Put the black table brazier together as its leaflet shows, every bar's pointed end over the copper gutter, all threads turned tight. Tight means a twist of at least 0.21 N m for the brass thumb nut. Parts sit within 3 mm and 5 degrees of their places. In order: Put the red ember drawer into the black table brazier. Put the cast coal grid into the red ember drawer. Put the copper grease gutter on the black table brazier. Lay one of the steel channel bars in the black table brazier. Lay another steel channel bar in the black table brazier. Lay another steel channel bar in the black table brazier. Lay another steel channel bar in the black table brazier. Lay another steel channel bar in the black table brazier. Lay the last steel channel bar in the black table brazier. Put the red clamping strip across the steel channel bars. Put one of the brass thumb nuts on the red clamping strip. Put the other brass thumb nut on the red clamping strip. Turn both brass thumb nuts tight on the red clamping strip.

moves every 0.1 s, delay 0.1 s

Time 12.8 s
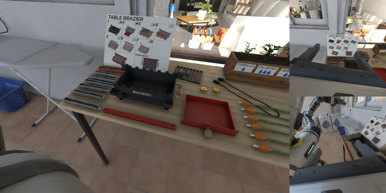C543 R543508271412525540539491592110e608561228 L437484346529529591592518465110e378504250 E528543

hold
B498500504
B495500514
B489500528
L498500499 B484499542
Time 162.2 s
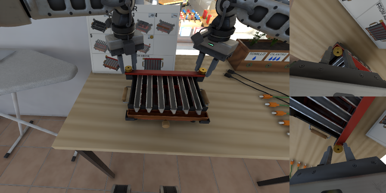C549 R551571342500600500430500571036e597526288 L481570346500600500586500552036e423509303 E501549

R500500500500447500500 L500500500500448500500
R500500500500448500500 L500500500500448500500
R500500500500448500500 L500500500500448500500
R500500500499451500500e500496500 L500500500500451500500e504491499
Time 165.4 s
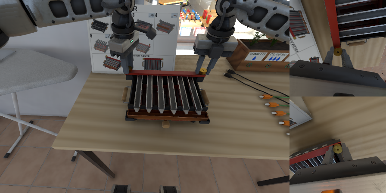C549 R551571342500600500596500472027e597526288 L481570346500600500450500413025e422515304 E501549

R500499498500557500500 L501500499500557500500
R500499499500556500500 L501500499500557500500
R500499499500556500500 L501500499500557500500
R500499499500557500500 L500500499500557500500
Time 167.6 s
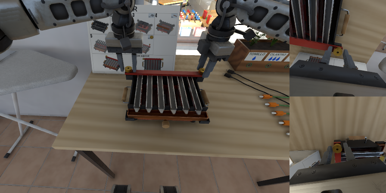C549 R551571342500600500523500403037e597526288 L481570346500600500400500496036e422517304 E501549

R500500500500447500500 L500500500500443500500
R500500500500447500500 L500500500500443500500
R500500500500448500500 L500500500500444500500e500495499
R500500500500448500500 L500500500500444500500
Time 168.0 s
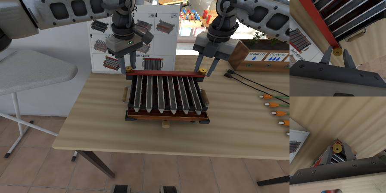C549 R551571342500600500584500447037e597526288 L481570346500600500436500423036e422516304 E501549

R500500500500447500500 L500500500500443500500
R500500500500447500500 L500500500500443500500
R500500500500448500500 L500500501500443500500
R500500500500448500500 L500500500500444500500
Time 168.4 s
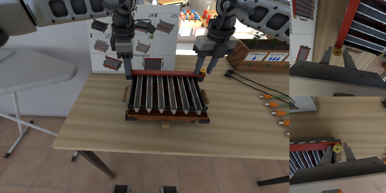C549 R551571342500600500598500521037e597526288 L481570345500600500514500401036e422514304 E501549

R500500500500448500500 L500500500500444500500e501493499
R500500500500447500500 L500499500500443500500
R500500500500447500500 L500499500500443500500
R500500500500448500500e500497501 L500500500500444500500
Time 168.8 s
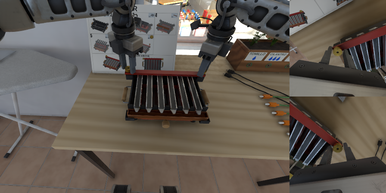C549 R551571342500600500555500584037e597527288 L481570346500600500583500444036e422512304 E501549

R500500500500448500500 L500500500500444500500
R500500500500448500500 L500500500500444500500
R500500500500447500500 L500500500500443500500
R500500500500447500500 L500500500500443500500
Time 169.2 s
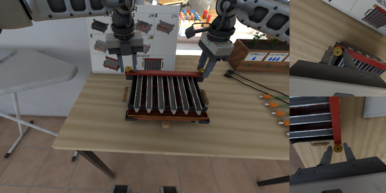C549 R551571342500600500481500598037e598526288 L481570346500600500597500524036e423510303 E501549

R500500500500448500500 L500500500500444500500
R500500500500448500500 L500500500500444500500
R500500500500448500500 L500500500500443500500e504491499
R500500500500447500500 L500500500499443500500
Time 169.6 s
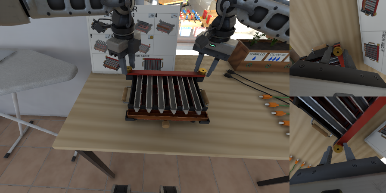C549 R551571342500600500417500556037e598526288 L481570346500600500547500588036e423508303 E501549

R500500500500447500500 L500500500499456500500
R500500501500448500500 L500500500500479500500
R500500500500459500500
R500500500500480500500
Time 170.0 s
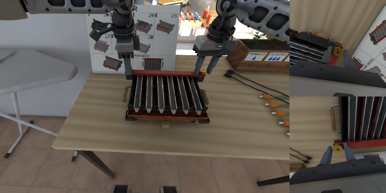C549 R551571342500600500402500482037e597526288 L481570346500600500488500599036e424506302 E501549

L500500500500500500500
hold
R500500500500500499463 L500500500500500500464
hold
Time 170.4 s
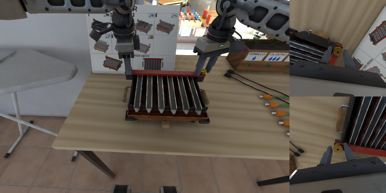C549 R551571342500600500406500465037e597526288 L481570346500600500488500599036e424506302 E501549

R501500500500500500500
hold
R501500500500512500500 L500500500500512500500
R500500500500534500500e501497500 L500500500500534500500
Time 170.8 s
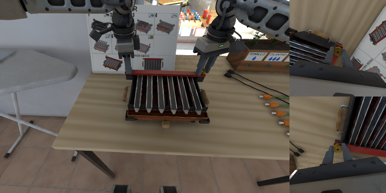C549 R551571342500600500406500465027e597526288 L481570346500600500488500599025e424506302 E501549

R500500500500550500500 L500500500500549500500
R501500500500555500500 L500500500500554500500
R501500500500555500500 L500500500500555500500
R501500500500555500500 L500500500500555500500
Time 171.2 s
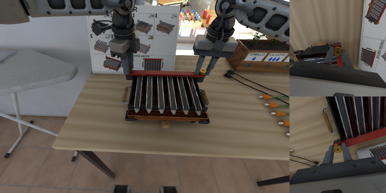C549 R551571342500600500404500526027e597526288 L481571346500600500548500588025e423508303 E501549

R501500500500555500500 L500500500500555500500
R501500500500555500500 L500500500500555500500
R501499500500555500500 L500500500500555500500
R501499500500556500500 L500500500500555500500
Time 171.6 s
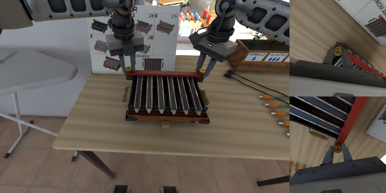C549 R551571342500600500453500588027e597527288 L481571346500600500597500525025e423511303 E501549

R501499500500556500500e501497500 L500500500500556500500
R501499499500555500500 L500500500500556500500
R501499499500555500500 L500500500500555500500
R500499499500555500500 L501500500500555500500
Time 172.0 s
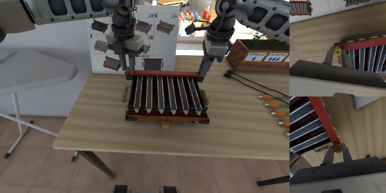C549 R551571342500600500532500595025e597526288 L481571346500600500584500446025e422513304 E501549

R500499500500555500500 L501500500500555500500
R500499500500555500500 L501500500500555499500e500501500
R501499500500555500500 L501500500500555499500
R501499500500555500500e501498500 L501500500500555500500
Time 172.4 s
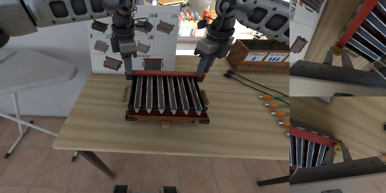C549 R551571342500600500591500541025e597527288 L481570346500600500519500402025e422514304 E501549

R501499500500556500500 L501500500500556500500
R501499500500556500500 L501500500500556500500
R501499500500556500500 L501500499500556500500
R501499500500556500500 L500500499500556500500
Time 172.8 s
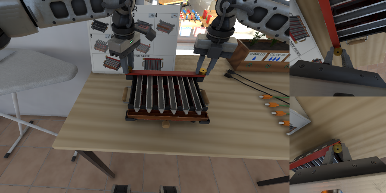C549 R551571342500600500593500462025e598526288 L481570346500600500442500419025e422516304 E501549

R501499500500556500500 L500500499500556500500
R501499500500556500500 L500500499499556500500
R501499500500544500500 L500500499499545500500
R501499499500523500500 L500500499500524500500
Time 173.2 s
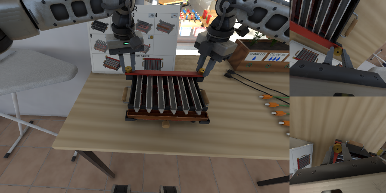C549 R551571342500600500537500407025e597527288 L481570346500600500401500486025e422517304 E501549

hold
hold
hold
hold
R501499499499502500511 L500500499500502500511
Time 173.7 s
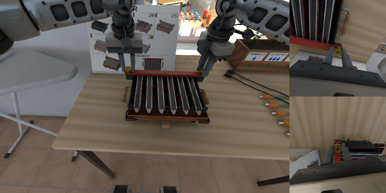C549 R551571342500600500519500402025e597527288 L481570346500600500400500505025e422517304 E501549

hold
hold
hold
R500497500 L500496501
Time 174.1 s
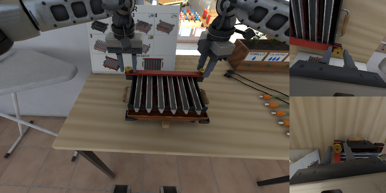C549 R551571342500600500517500401036e597527288 L481571345500600500400500507036e422518304 E501549

R500491500 L500490501
R501483499 L499482499
R503476497e501486499 L496476496
R508471492e506484494 L491471492
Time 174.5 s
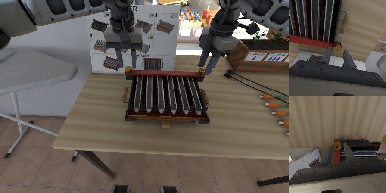C549 R551566342500600499517499401036e597525288 L480565345500600500400500507036e422516304 E501549

R513469485e512481488 L486469487e485484492
R518470480e517481483 L481470482e479483489
R520470478e518479480 L478471480
R518477479e516483480 L479477481
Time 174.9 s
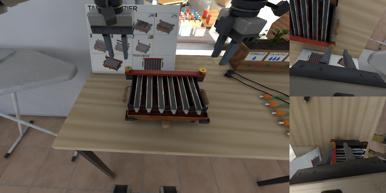C549 R557552335500600500517500401036e602517284 L474552339500600501400500507036e415509301 E501549

R514482484e512487484 L484482486
R509489490e507492490 L490489491
R504496496e503495495 L496495496
Re500498499
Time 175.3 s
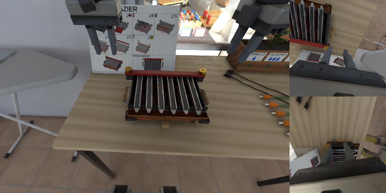C549 R563546329500600500517500402036e607512277 L468545334500600500400500507036e408506297 E501549

hold
hold
hold
hold
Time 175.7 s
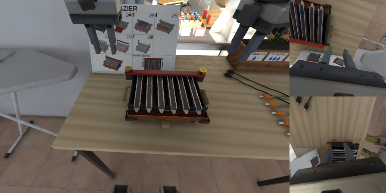C549 R563546329500600499517499402036e607511276 L468545334500600500400500507036e408505296 E501549

hold
hold
hold
hold
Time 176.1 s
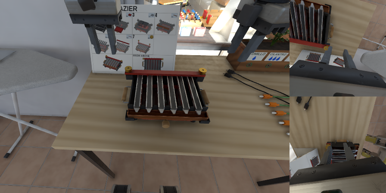C549 R563546329500600499517499401036e607511276 L468545334500600500400500507036e408505296 E501549

done
